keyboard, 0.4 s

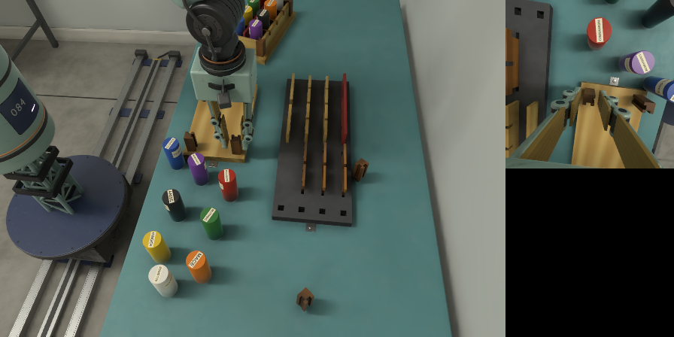R -83 723 601, 0 100 0, -99 0 13, 37. Camera 775, -4 82 58, 100 5 0

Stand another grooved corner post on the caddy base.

> r30
